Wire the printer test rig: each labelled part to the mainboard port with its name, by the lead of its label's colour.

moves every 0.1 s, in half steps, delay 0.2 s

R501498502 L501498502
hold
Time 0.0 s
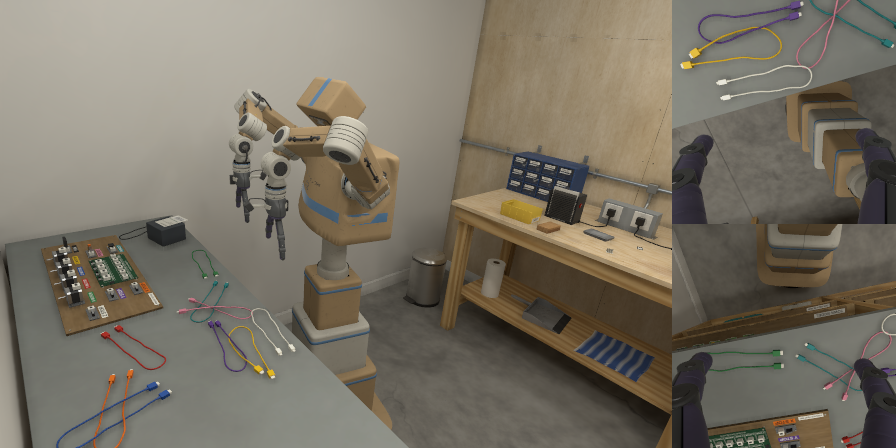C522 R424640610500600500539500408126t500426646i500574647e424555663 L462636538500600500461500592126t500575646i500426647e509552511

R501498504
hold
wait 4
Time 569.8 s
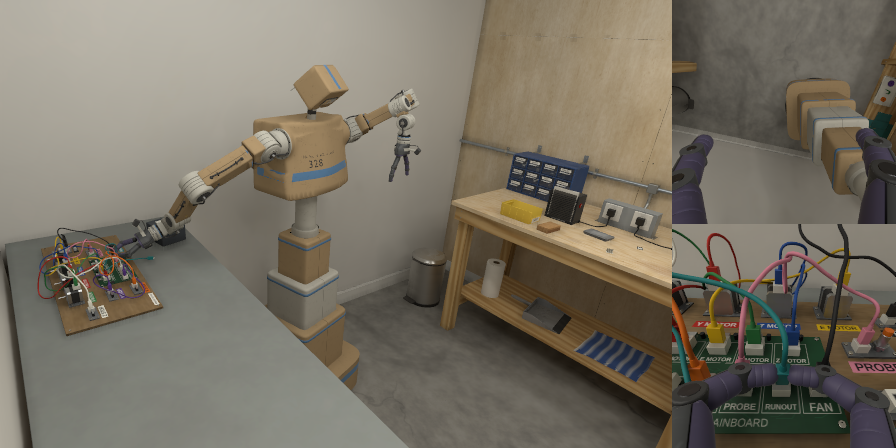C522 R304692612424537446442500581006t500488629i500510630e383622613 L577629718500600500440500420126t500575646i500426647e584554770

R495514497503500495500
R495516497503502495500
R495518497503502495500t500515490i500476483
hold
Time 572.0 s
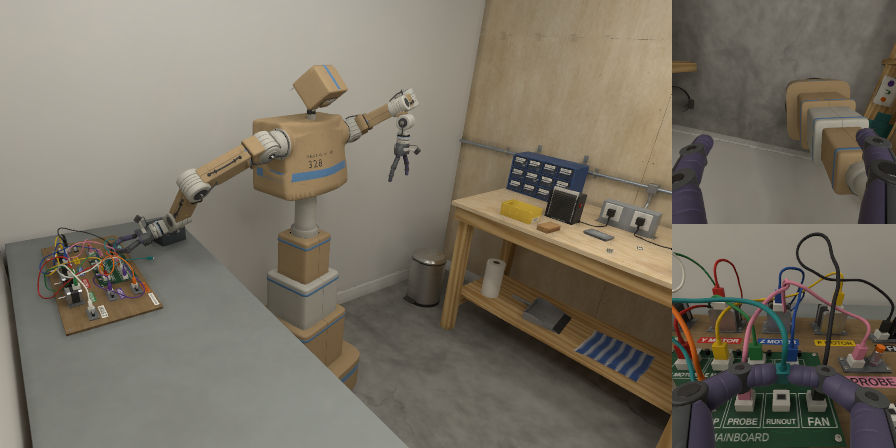C522 R304686612422529445442500581006t500487629i500510630e382620613 L576629717500600500440500420126t500575646i500426647e584554770

R501506502512502486500
R500508502515502481500
R499508504513502481500
R499506504507500487500
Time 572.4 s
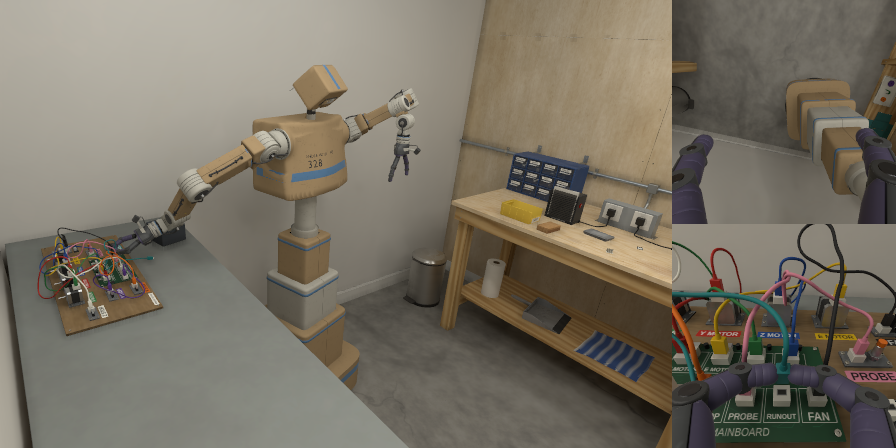C522 R304688612424539448443499582006t500488630i500510631e384618610 L576629717500600500440500420126t500575646i500426647e584554770

R499506504
R500506502
R500504502
R500502502
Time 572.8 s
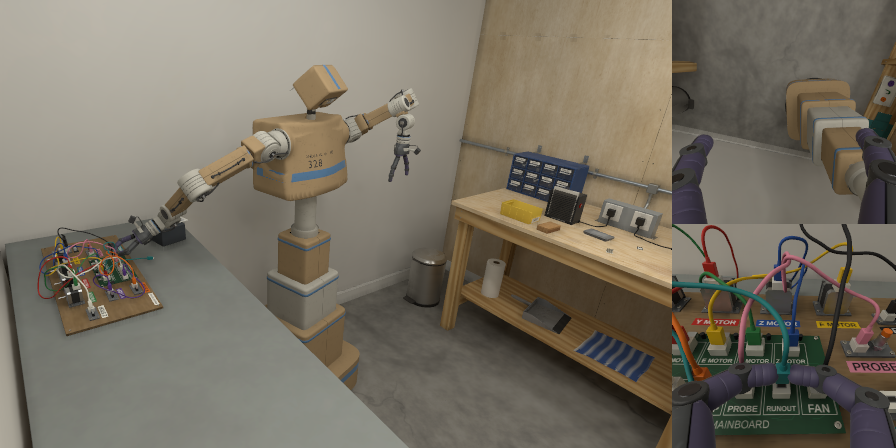C522 R304690612427545449443499582006t500488630i500510631e385618609 L576629717500600500440500420126t500575646i500426647e584554770

R500504502
R500504502502500500500
R498504501502500499500
R498506500
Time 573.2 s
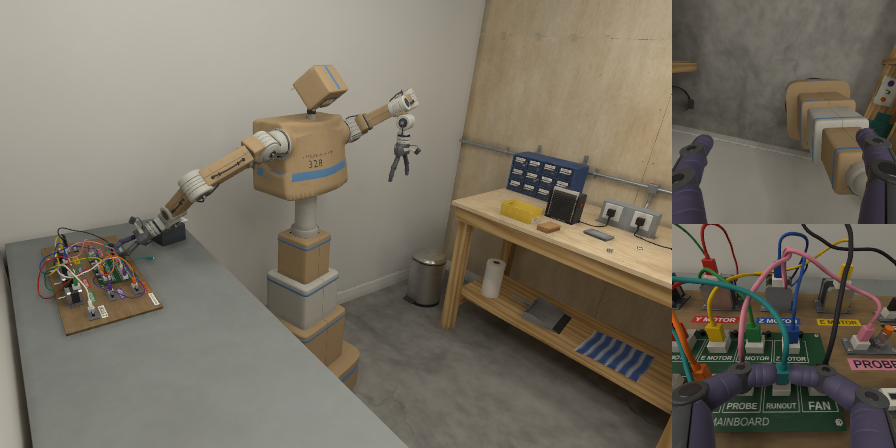C522 R304691612427545449442499582006t500488630i500511631e384619610 L577629717500600500440500420126t500575646i500426647e584554770

R498506500
R496508499503502497500
R496508499
R494510499503500497500
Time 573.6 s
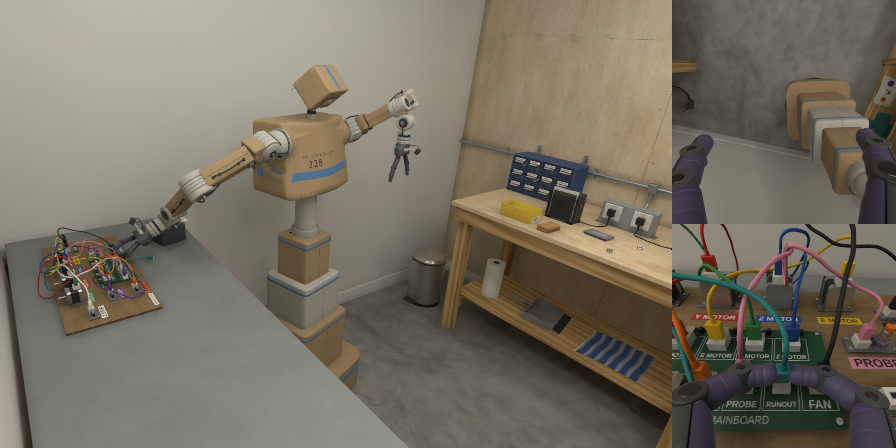C522 R304692612427546449442499582006t500488630i500510631e385619610 L577629717500600500440500420126t500575646i500426647e584554770

R494510499501500496500
hold
R494508499500502498500
hold
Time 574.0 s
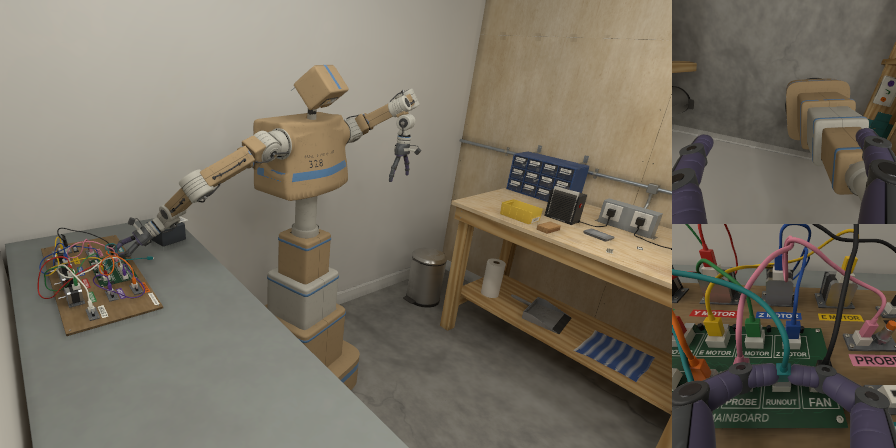C522 R304692612428548450442499582006t500488629i500510630e385619610 L577629718500600500440500420126t500575646i500426647e584554770

hold
R493508496
R493510496502502499500
R491512496503502497500
R491512494
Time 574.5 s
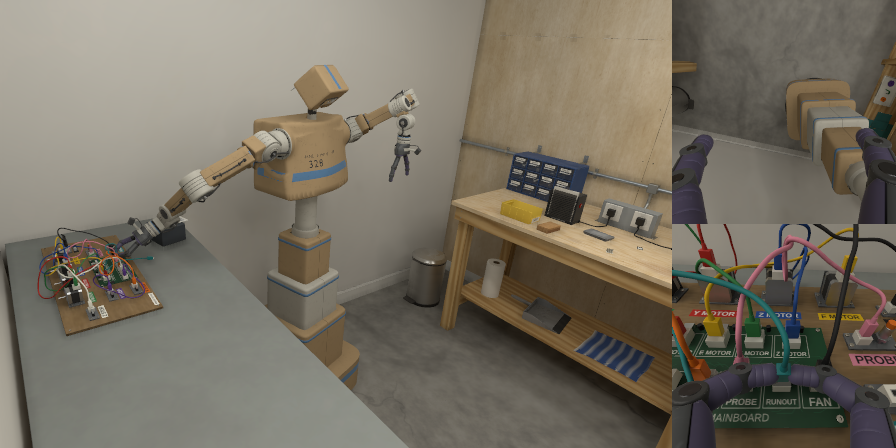C522 R304692612428548450442499582006t500488629i500511630e385619610 L577629718500600500440500420126t500575646i500426647e584554770

R491514494
R491516494501500496500
hold
hold
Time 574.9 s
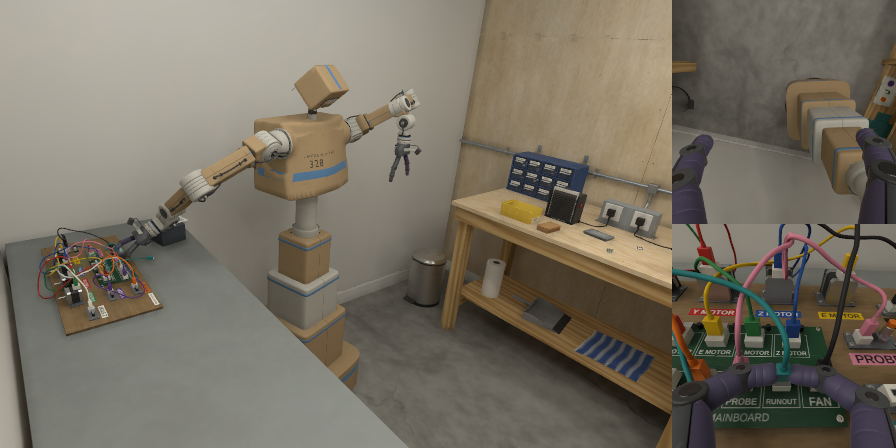C522 R304692612429550450442499582006t500488629i500511630e385619610 L577629718500600500440500420126t500575646i500426647e584554770

hold
hold
hold
R496508499t500514491i500477485
R500500502t500506497i500489495
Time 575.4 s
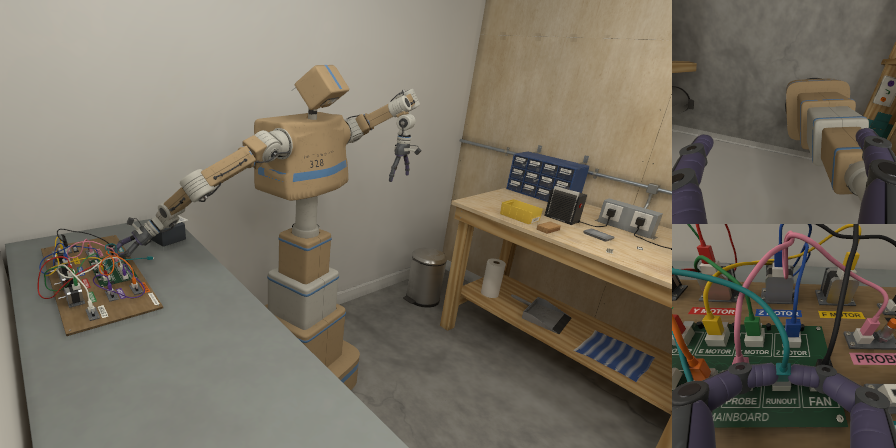C522 R304692612429550450442499581006t500488629i500511630e385619610 L577629718500600500440500420126t500575646i500426647e584554769

Rt500499500i500501500
R500498502t500497500i500503500
R501498502t500495500i500505500
R503494503
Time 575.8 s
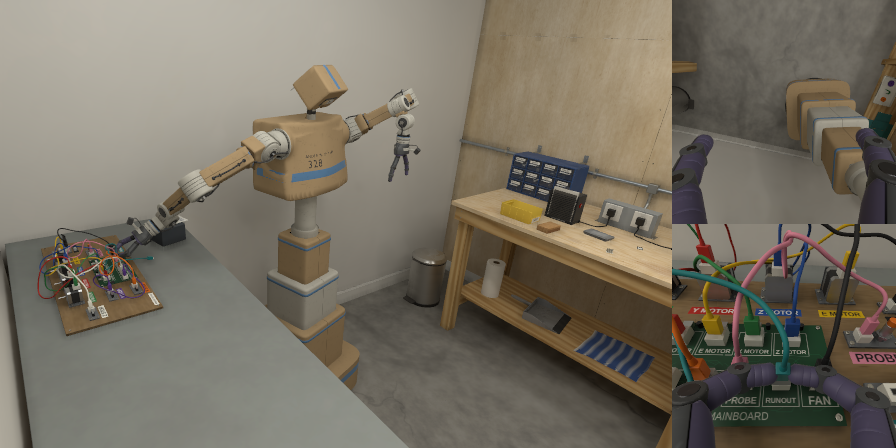C522 R304693612430551450442500582009t500486630i500512631e385619609 L576629717500600500440500420126t500575646i500426647e584554770

R503484503
R501476502
R501482504
R499490504t500501500i500501500
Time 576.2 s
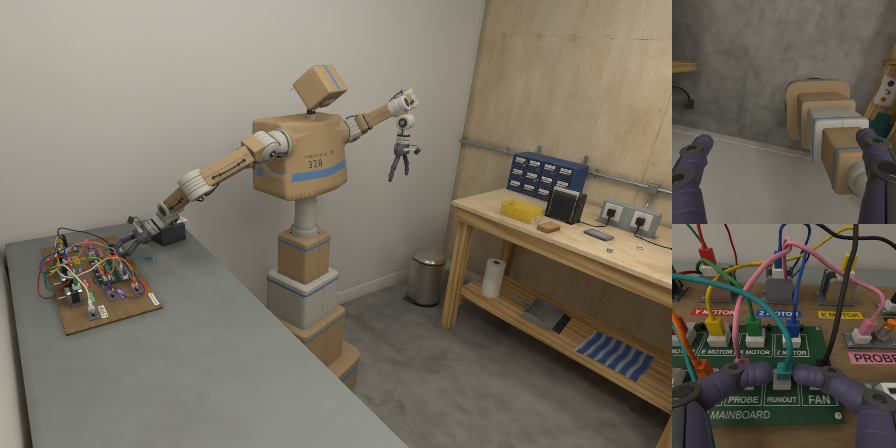C522 R305690612429551451442499582017t500482630i500515631e385617608 L576629717500600500440500420126t500575646i500426647e584554770

hold
hold
hold
R497498503500496502500
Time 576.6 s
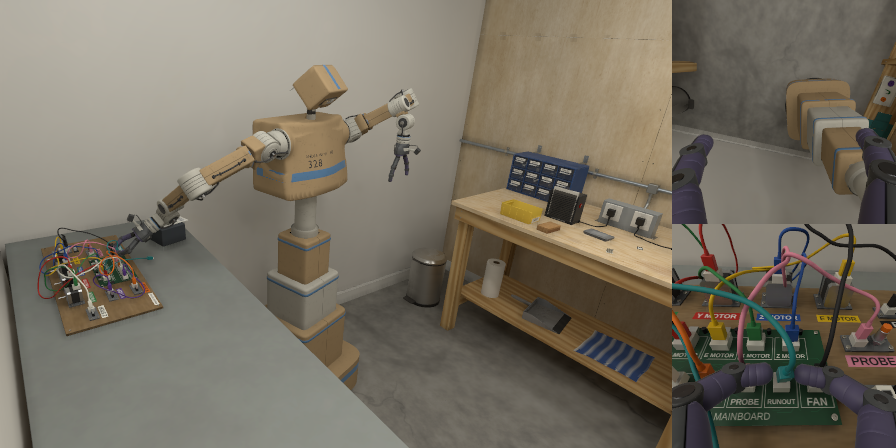C522 R305689612429551451442500582016t500483630i500516631e385617608 L576629717500600500440500420126t500575646i500426647e584554770

R495498503500494502500
hold
hold
hold
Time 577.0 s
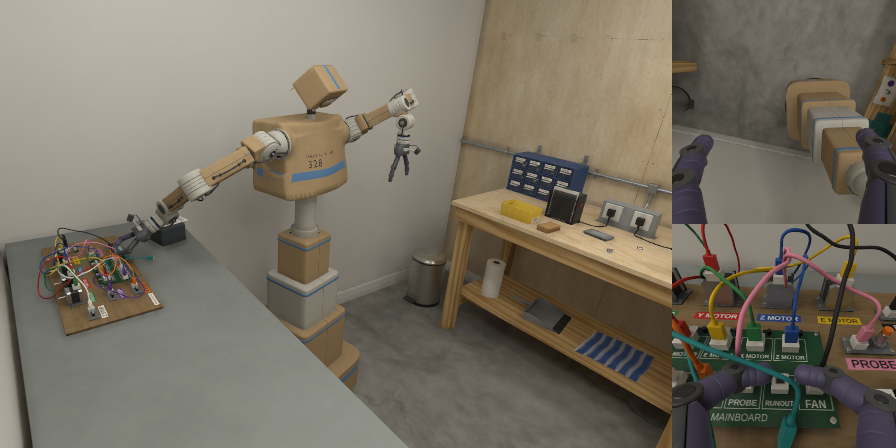C522 R304689612430550449440499580016t500483630i500516631e385618609 L576629717500600500440500420126t500575646i500426647e584554770

Rt500505501i500495500
hold
Rt500504500i500495500
Rt500504500i500494500
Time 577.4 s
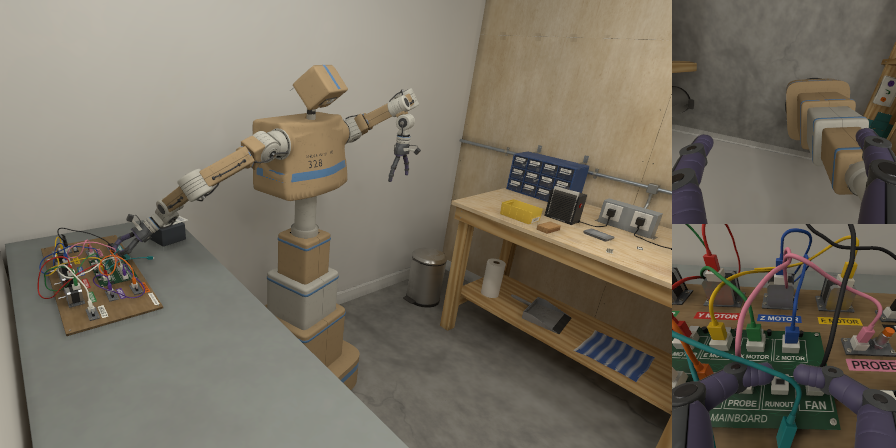C522 R304689612430550449440499580010t500487630i500513631e385618609 L576629717500600500440500420126t500575646i500426647e584554770

Ri500495500
Rt500503500i500494500
Rt500504500i500494500
Rt500504500i500494500
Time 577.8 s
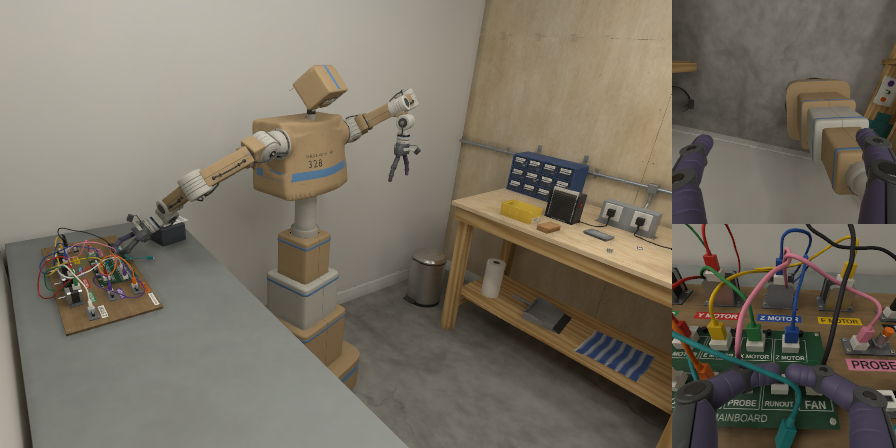C522 R304689612430550449440499580000t500490630i500507631e385618609 L576629717500600500440500420126t500575646i500426647e584554770

Rt500505499i500494499
Rt500505499
Rt500506499
hold
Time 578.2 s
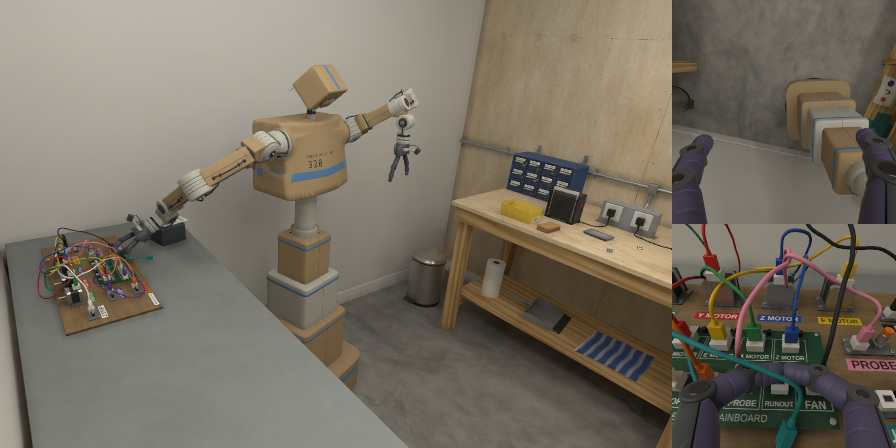C522 R304689612430550449440499580000t500493631i500505633e385618609 L576629717500600500440500420126t500575646i500426647e584554770

Rt500504497i500492495
Rt500510492i500482487
Rt500516486i500474478
Rt500518485i500471475
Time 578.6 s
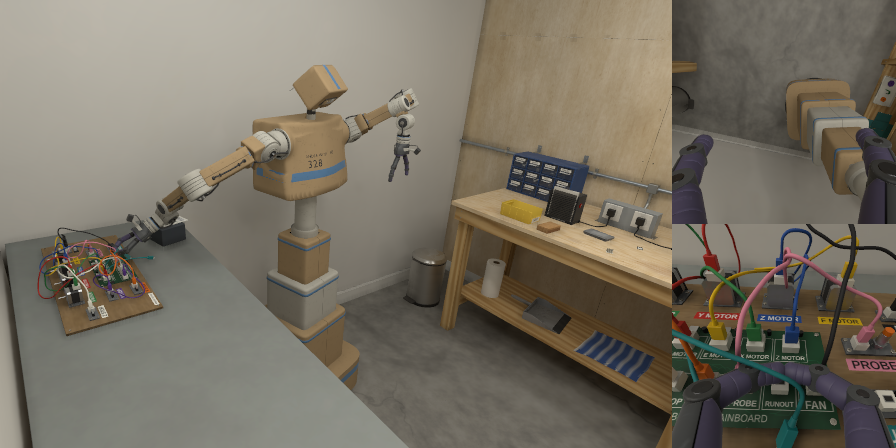C522 R304689612430550449440499580000t500494631i500505633e385618609 L576629717500600500440500420126t500575646i500426647e584554770

Rt500517486i500472476
hold
hold
hold
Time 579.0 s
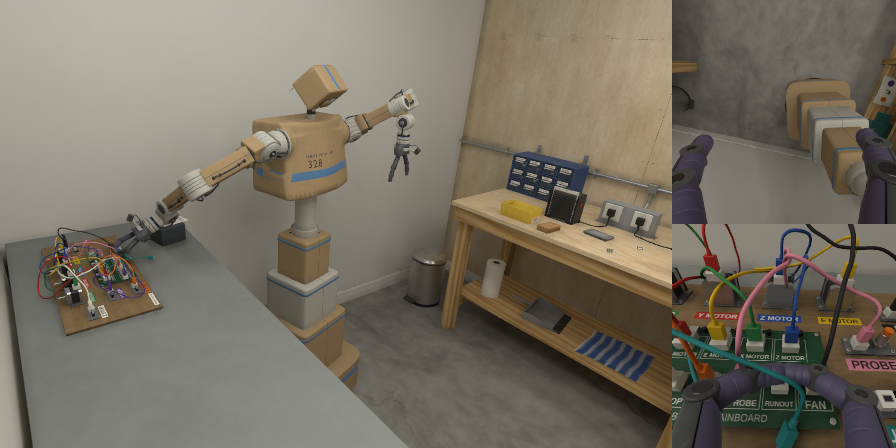C522 R304689612430550449440499580000t500495631i500505632e385618609 L576629717500600500440500420126t500575646i500426647e584554770

hold
hold
hold
hold
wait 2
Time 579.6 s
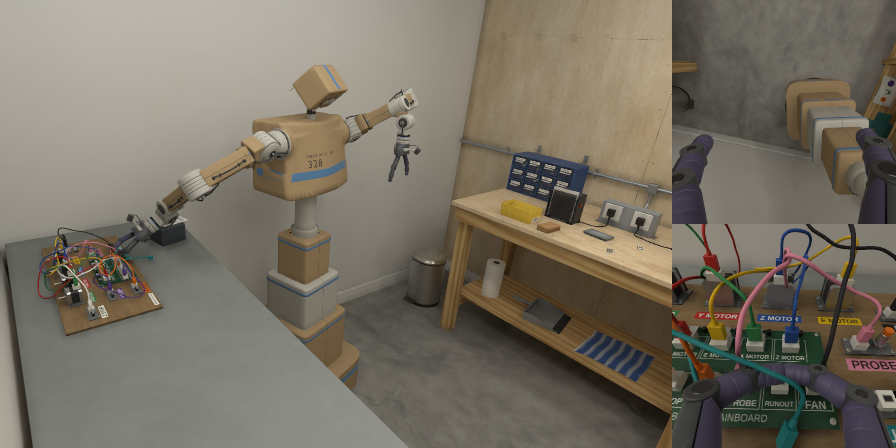C522 R304689612430550449440499580000t500495631i500505632e385618609 L576629717500600500440500420126t500575646i500426647e584554770

hold
hold
hold
hold
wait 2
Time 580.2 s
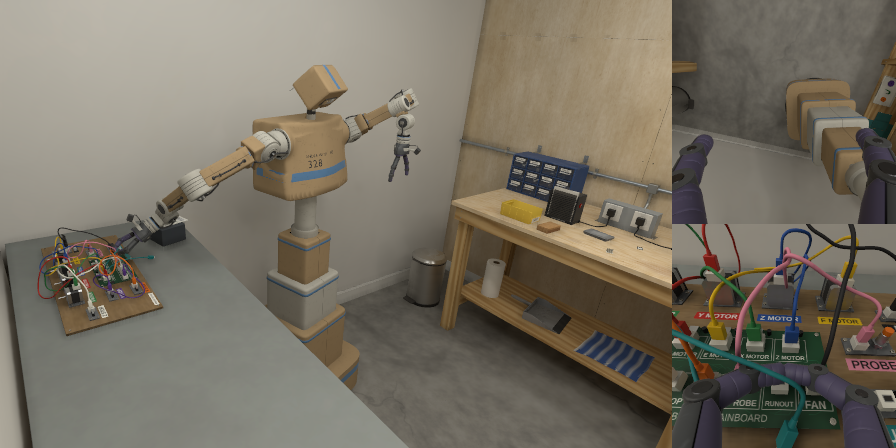C522 R304689612430550449440499580000t500495631i500505632e385618609 L576629717500600500440500420126t500575646i500426647e584554770

hold
hold
hold
hold
hold
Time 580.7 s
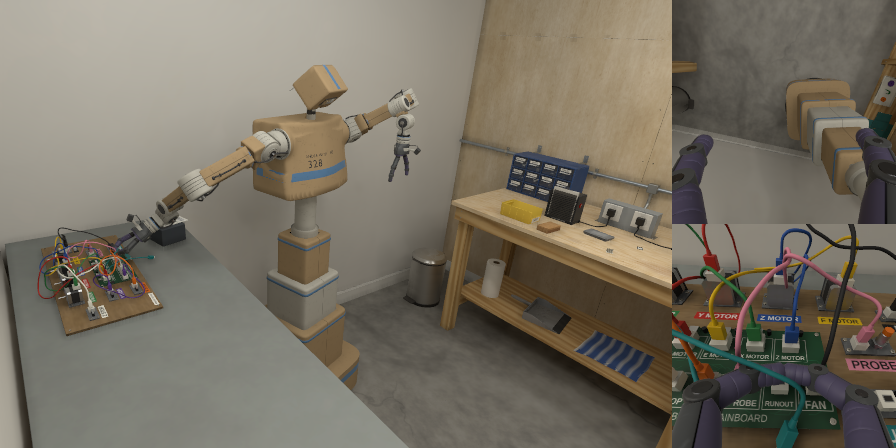C522 R304689612430550449440499580000t500495631i500505632e385618609 L576629717500600500440500420126t500575646i500426647e584554770

hold
hold
hold
hold
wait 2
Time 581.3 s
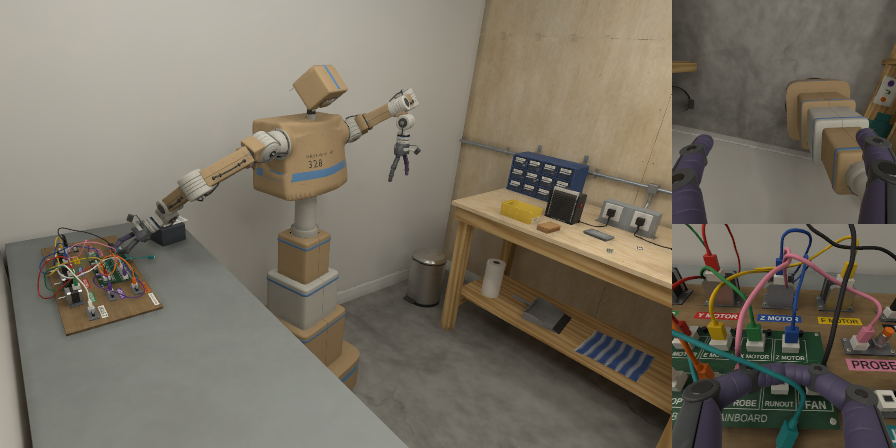C522 R304689612430550449440499580000t500495631i500505632e385618609 L576629717500600500440500420126t500575646i500426647e584554770

hold
hold
hold
hold
hold
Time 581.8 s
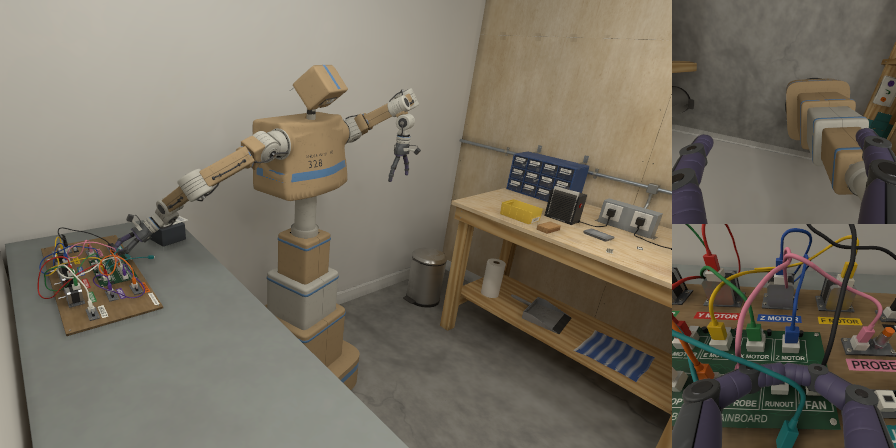C522 R304689612430550449440499580000t500495631i500505632e385618609 L576629717500600500440500420126t500575646i500426647e584554770

hold
hold
hold
hold
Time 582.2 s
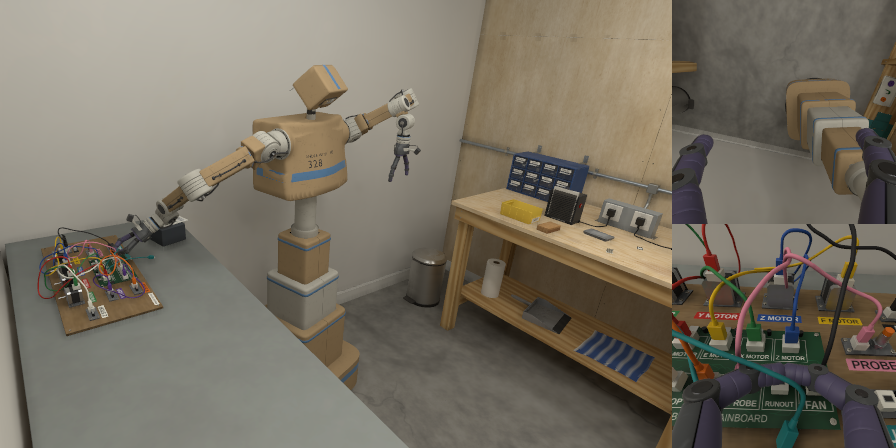C522 R304689612430550449440499580000t500495631i500505632e385618609 L576629717500600500440500420126t500575646i500426647e584554770

hold
hold
hold
hold
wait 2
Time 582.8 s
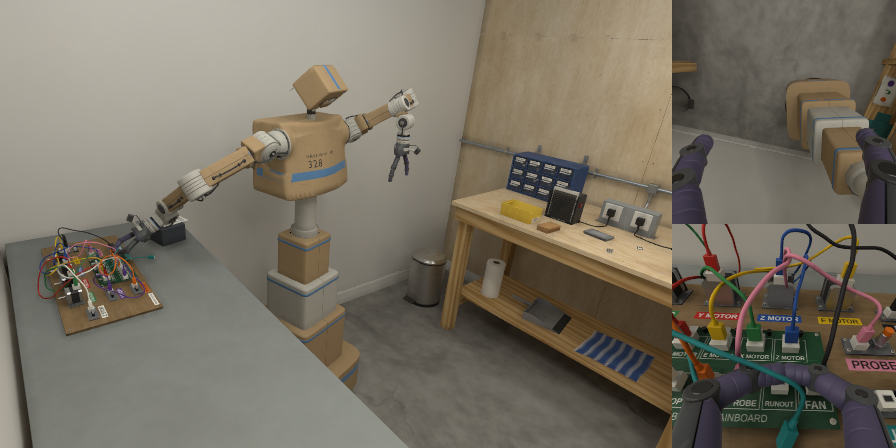C522 R304689612430550449440499580000t500495631i500505632e385618609 L576629717500600500440500420126t500575646i500426647e584554770

hold
hold
hold
hold
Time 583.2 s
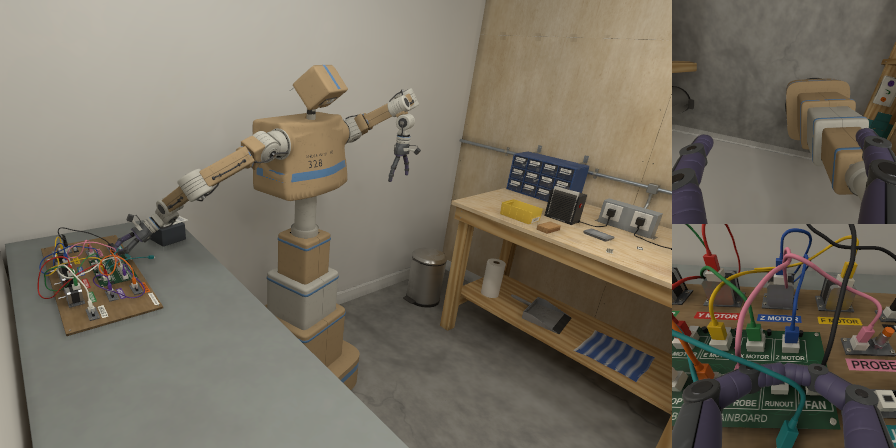C522 R304689612430550449440499580000t500495631i500505632e385618609 L576629717500600500440500420126t500575646i500426647e584554770

hold
hold
hold
hold
hold
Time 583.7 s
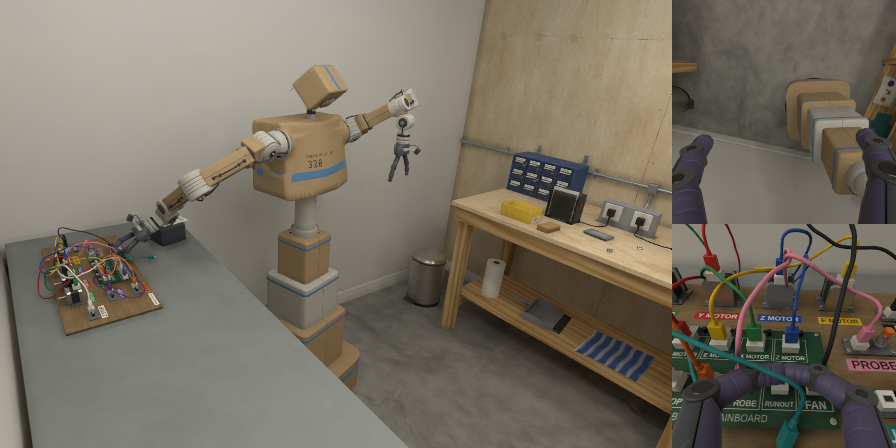C522 R304689612430550449440499580000t500495631i500505632e385618609 L576629717500600500440500420126t500575646i500426647e584554770

hold
hold
hold
hold
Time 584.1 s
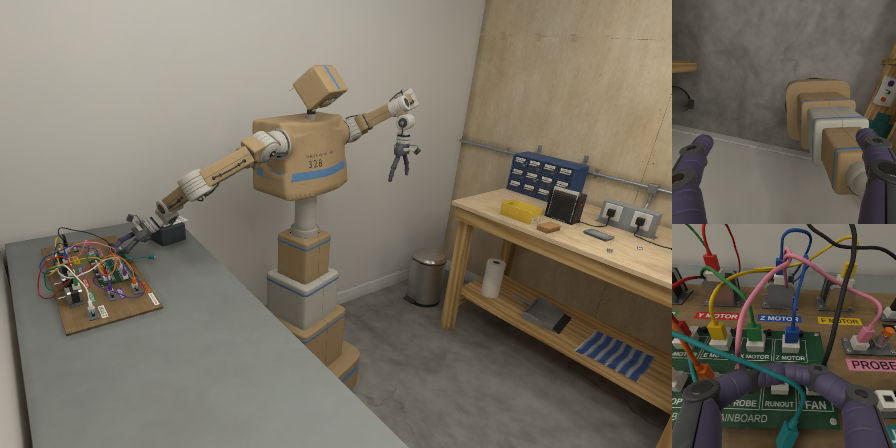C522 R304689612430550449440499580000t500495631i500505632e385618609 L576629717500600500440500420126t500575646i500426647e584554770

hold
hold
hold
hold
hold
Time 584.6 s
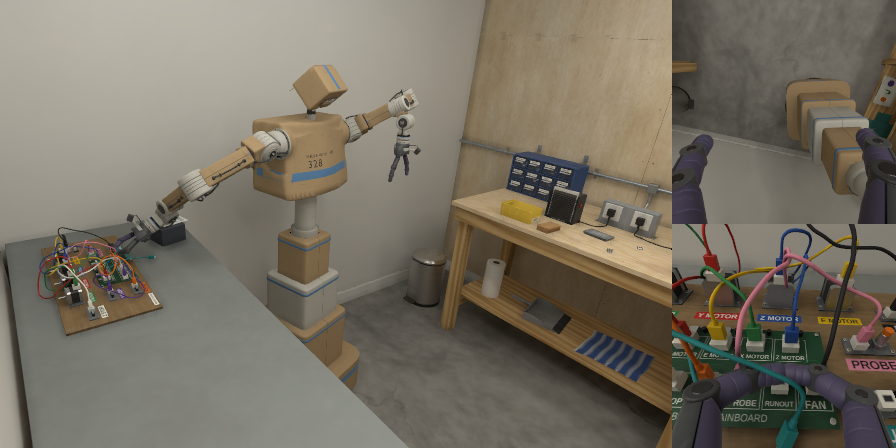C522 R304689612430550449440499580000t500495631i500505632e385618609 L576629717500600500440500420126t500575646i500426647e584554770

hold
hold
hold
hold
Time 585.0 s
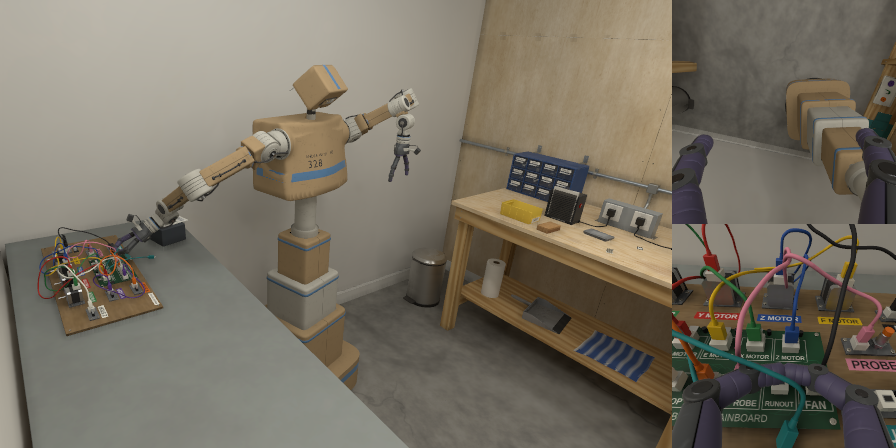C522 R304689612430550449440499580000t500495631i500505632e385618609 L576629717500600500440500420126t500575646i500426647e584554770

hold
hold
hold
hold
hold
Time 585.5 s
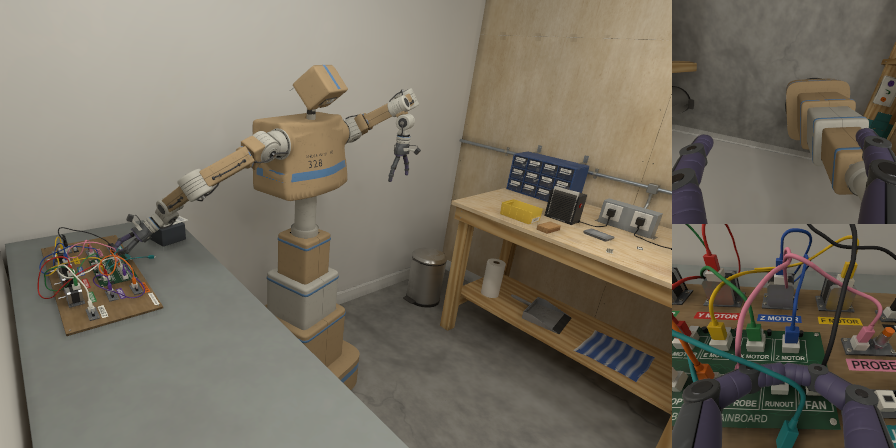C522 R304689612430550449440499580000t500495631i500505632e385618609 L576629717500600500440500420126t500575646i500426647e584554770

hold
hold
hold
hold
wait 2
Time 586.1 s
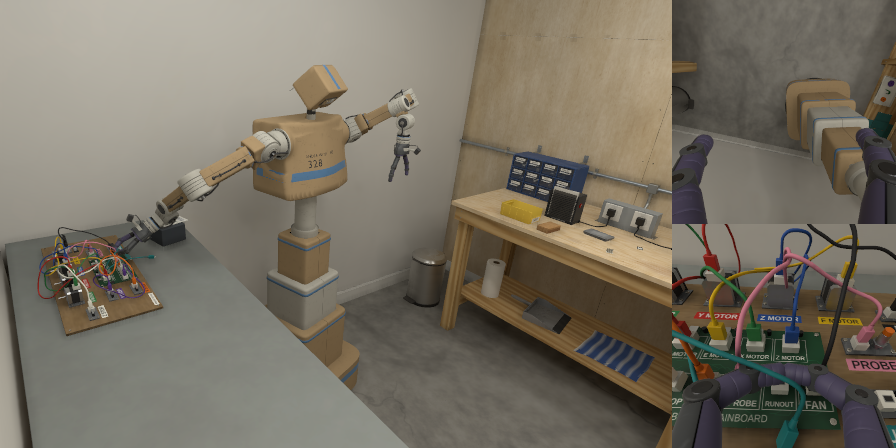C522 R304689612430550449440499580000t500495631i500505632e385618609 L576629717500600500440500420126t500575646i500426647e584554770

hold
hold
hold
hold
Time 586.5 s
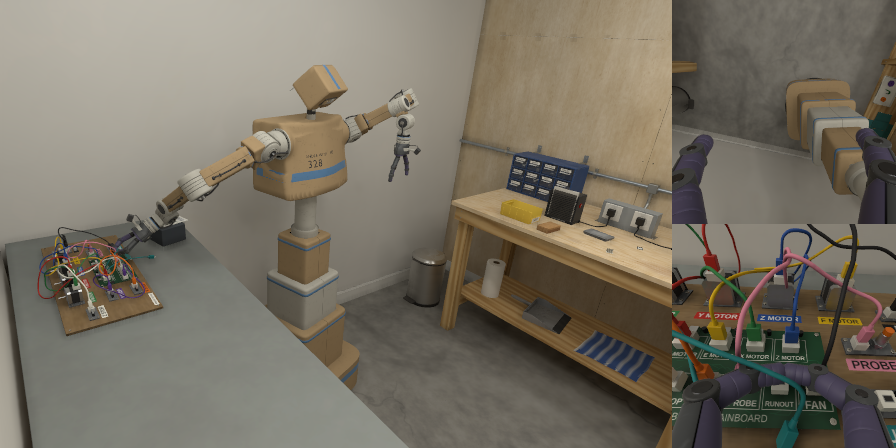C522 R304689612430550449440499580000t500495631i500505632e385618609 L576629717500600500440500420126t500575646i500426647e584554770

hold
hold
hold
hold
hold
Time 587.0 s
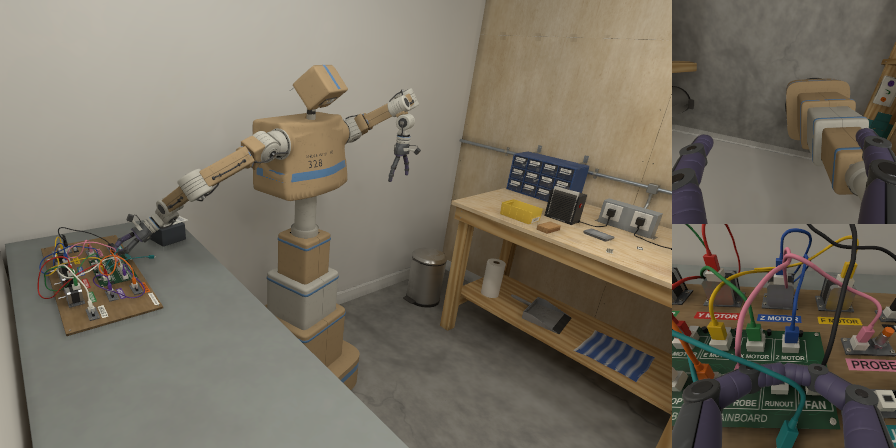C522 R304689612430550449440499580000t500495631i500505632e385618609 L576629717500600500440500420126t500575646i500426647e584554770

hold
hold
hold
hold
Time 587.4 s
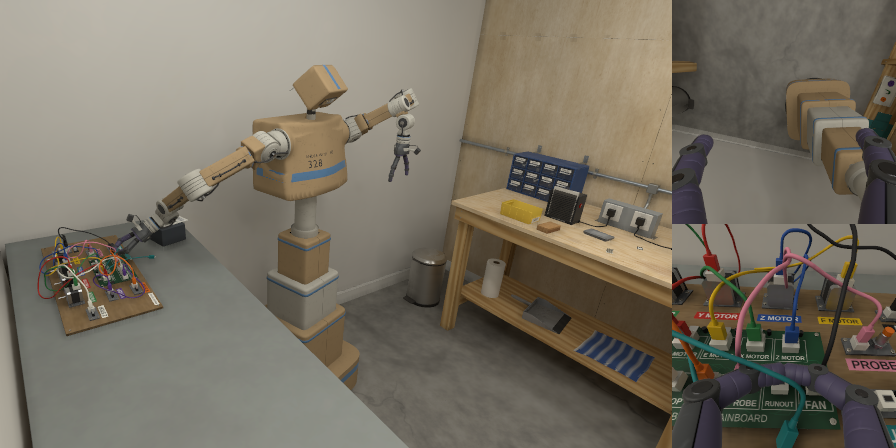C522 R304689612430550449440499580000t500495631i500505632e385618609 L576629717500600500440500420126t500575646i500426647e584554770

hold
hold
hold
hold
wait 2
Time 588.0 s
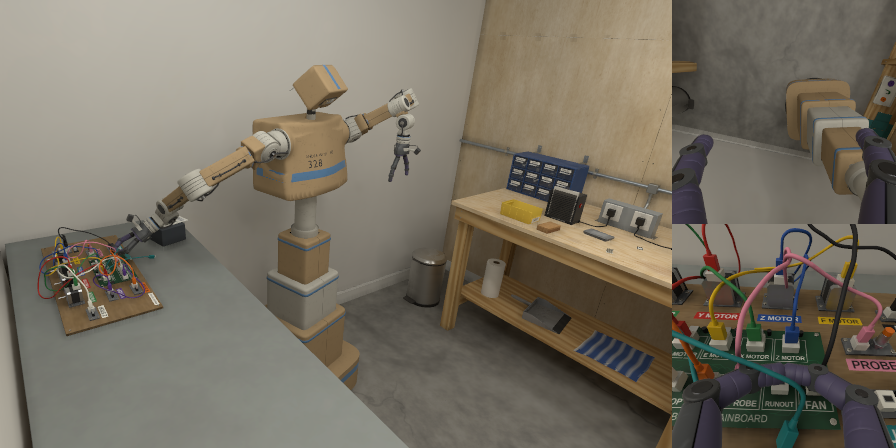C522 R304689612430550449440499580000t500495631i500505632e385618609 L576629717500600500440500420126t500575646i500426647e584554770

hold
hold
hold
hold
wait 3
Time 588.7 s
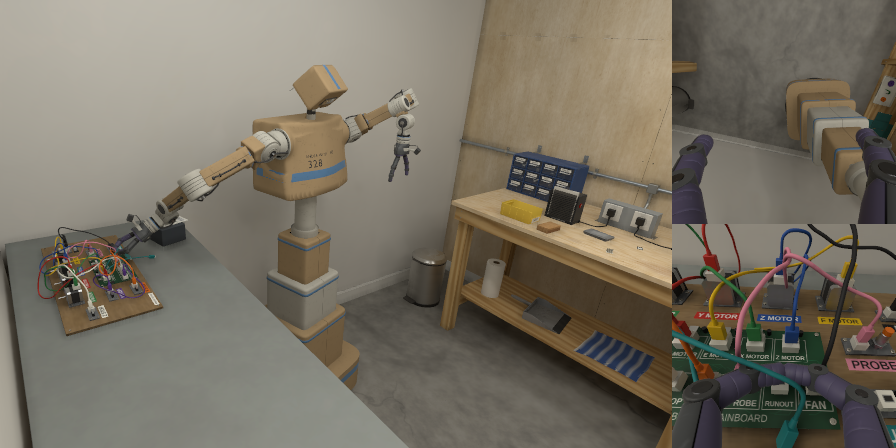C522 R304689612430550449440499580000t500495631i500505632e385618609 L576629717500600500440500420126t500575646i500426647e584554770

hold
hold
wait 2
R501488504
R504478507
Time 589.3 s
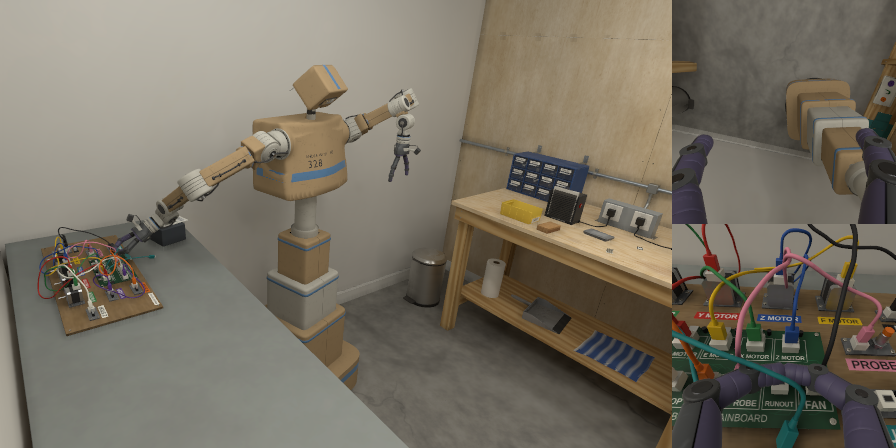C522 R304689612430550449440499580000t500495631i500505632e385618609 L576629717500600500440500420126t500575646i500426647e584554770

R506472508
R510474509
R522480510503498495500e500486492
R534486513507498487500e498484493
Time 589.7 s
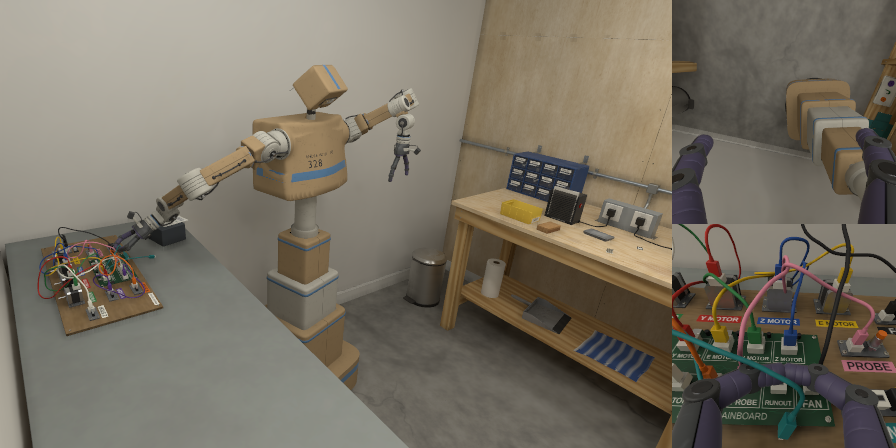C522 R305685613430550449440499580000t500495631i500505632e385616607 L576629717500600500440500420126t500575646i500426647e584554770

R538484512510500484500e500482492
R540486512511500482500e497484495
R542488513511498482500e492484498
R540486512511498482500e494484500
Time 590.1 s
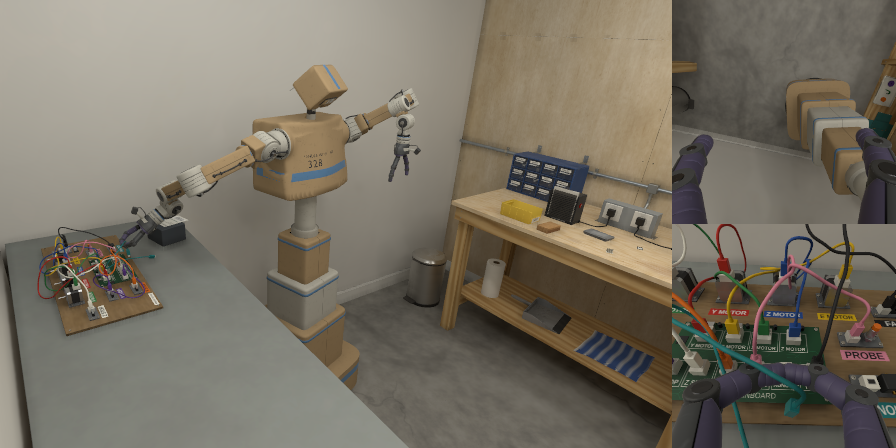C522 R312683615434558452441499580000t500495631i500505632e385612605 L576629717500600500440500420126t500575646i500426647e584554770

R540486512511498482500e494482499
R540488512511498482500e494480499
R540488512510498484500e495474497
R538490512510498484500
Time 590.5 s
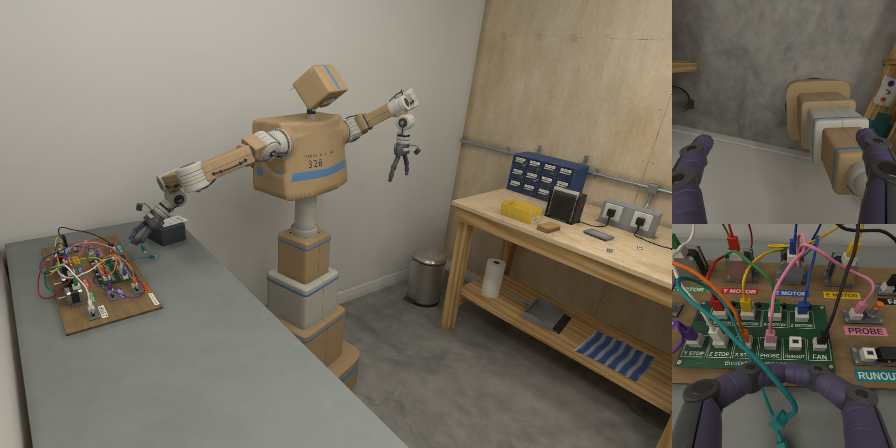C522 R321681618442569457440500580000t500495631i500505632e384607605 L576629717500600500440500420126t500575646i500426647e584554770

R527492507507498489500
hold
hold
hold
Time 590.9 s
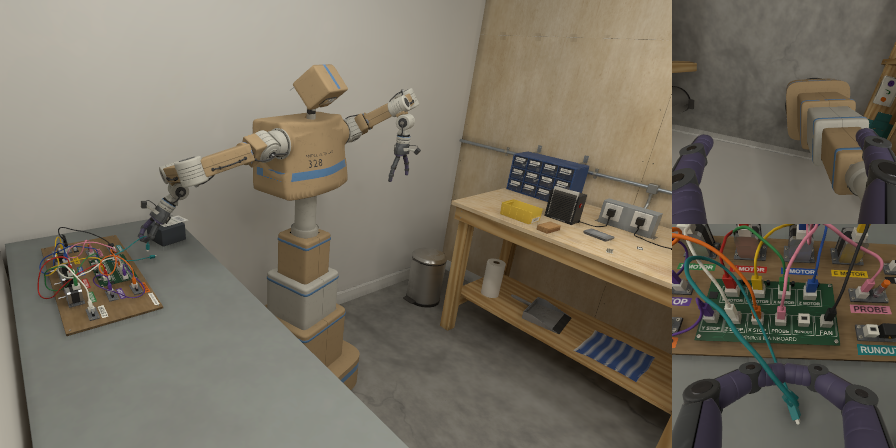C522 R328680619448576461440500580000t500495631i500505632e384604604 L576629717500600500440500420126t500575646i500426647e584554770

hold
hold
hold
hold
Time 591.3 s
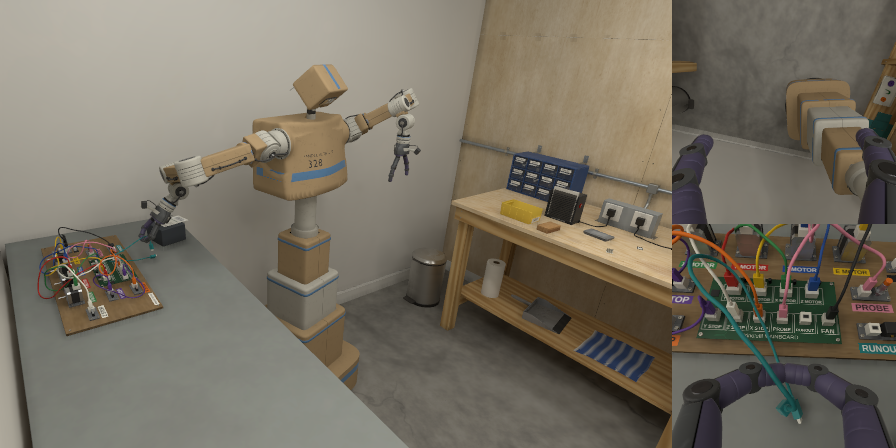C522 R327680619449576461439500580000t500495631i500505632e384604604 L576629717500600500440500420126t500575646i500426647e584554770

hold
hold
hold
hold
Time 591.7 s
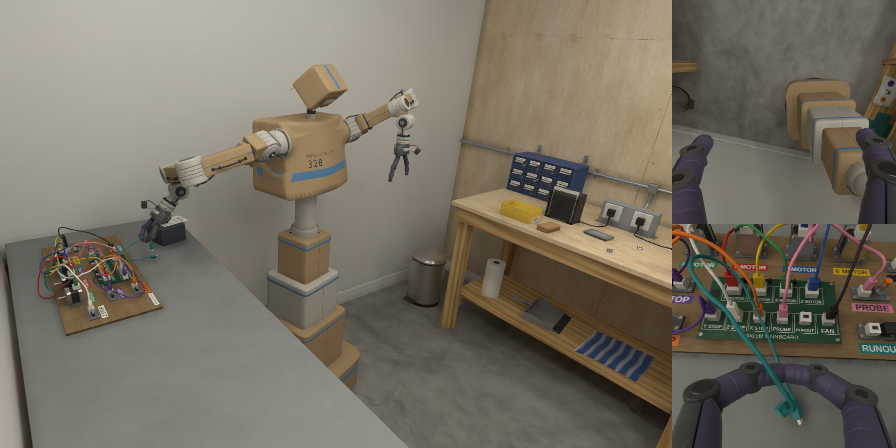C522 R327680619449576461439500580000t500495631i500505632e384604604 L576629717500600500440500420126t500575646i500426647e584554770

hold
hold
hold
hold
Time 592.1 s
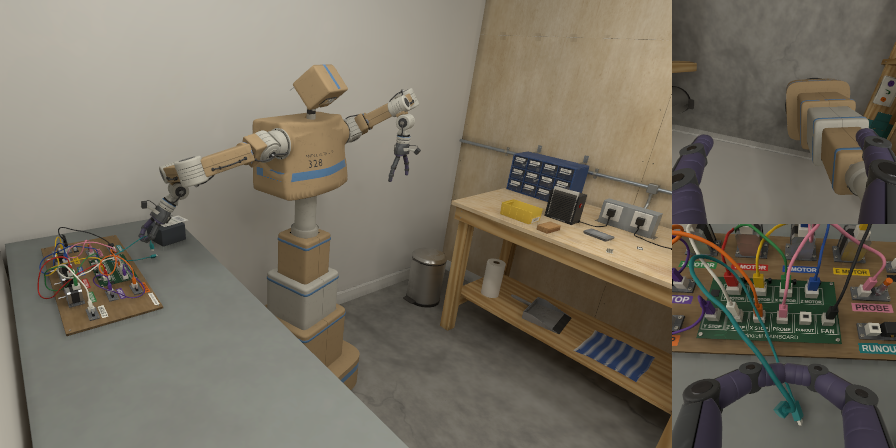C522 R327680619449576461439500580000t500495631i500505632e384604604 L576629717500600500440500420126t500575646i500426647e584554770

hold
hold
hold
hold
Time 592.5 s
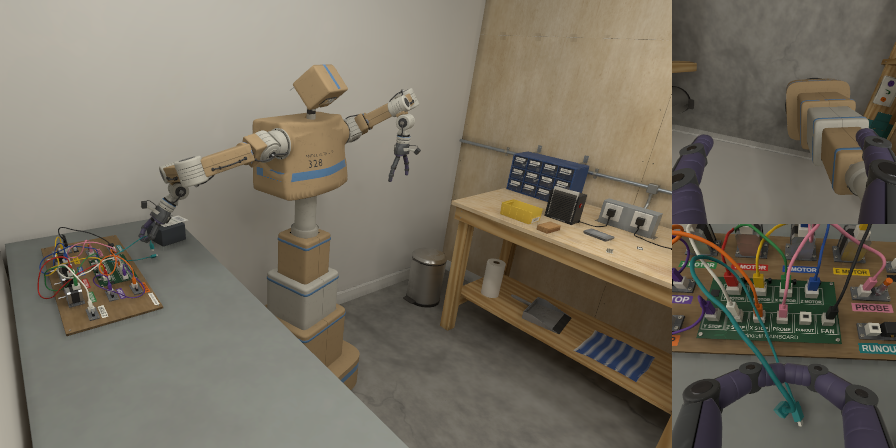C522 R327680619449576461439500580000t500495631i500505632e384604604 L576629717500600500440500420126t500575646i500426647e584554770

hold
hold
hold
hold
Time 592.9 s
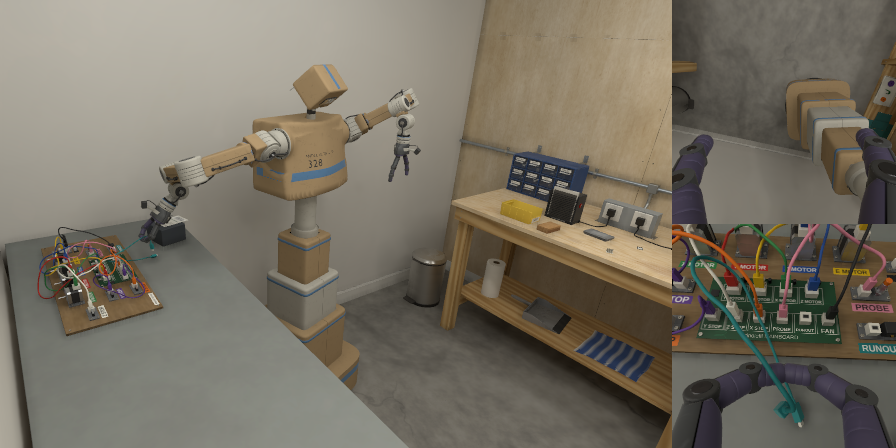C522 R327680619449576461439500580000t500495631i500505632e384604604 L576629717500600500440500420126t500575646i500426647e584554770

hold
hold
R519496499503500495500
R538498495506500491500
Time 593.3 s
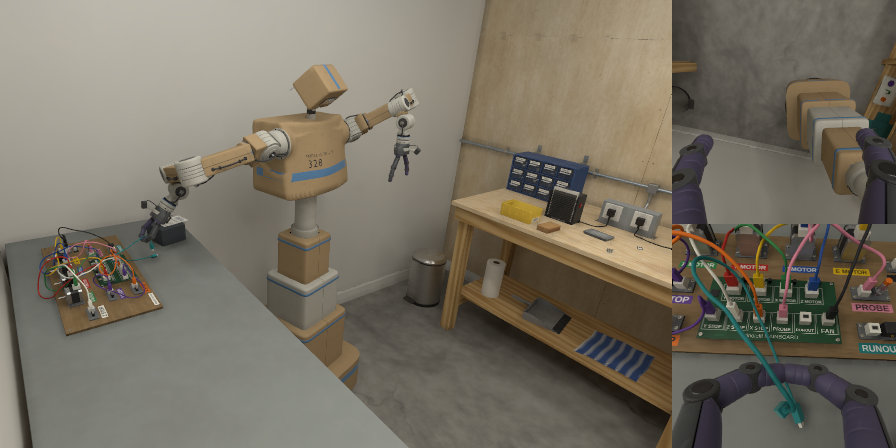C522 R327680619449576461439500580000t500495631i500505632e384604604 L576629717500600500440500420126t500575646i500426647e584554770

R549498492507500489500
R551498492507500489500
R549498492507500489500
R547498493507500489500
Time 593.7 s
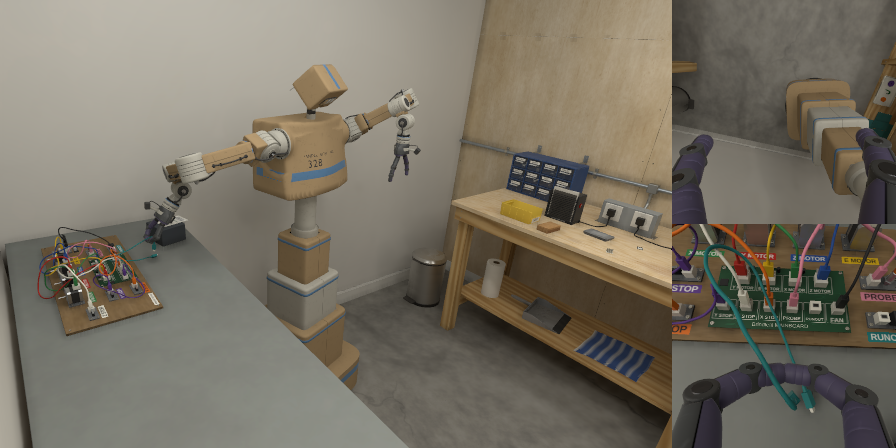C522 R335680618453581464440500580000t500495631i500505632e386597600 L576629717500600500440500420126t500575646i500426647e584554770

R549500494507500489500
R549500494509500490500e521464482 Le500500502
R547498493507500489500
R547498493507500489500
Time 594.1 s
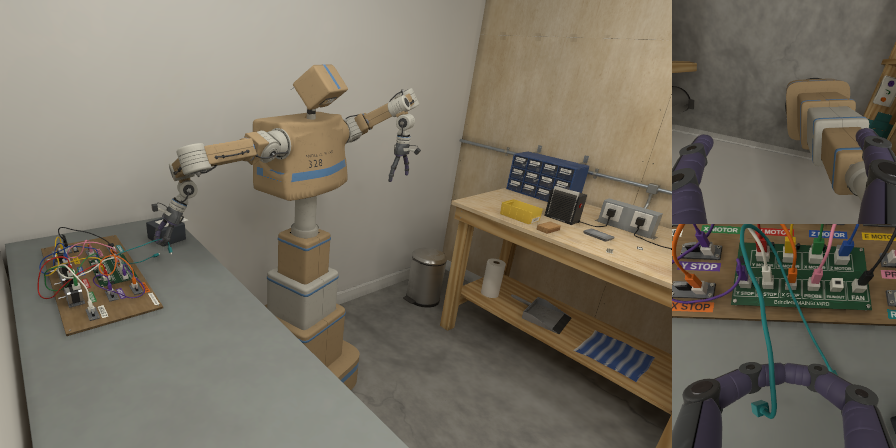C522 R346680616459585468440500580000t500495631i500505632e390589596 L576629717500600500440500420126t500575646i500426647e584554770

R549498492507500489500
R548500491509500490500
R545502486507502489500
R539506483507504489500
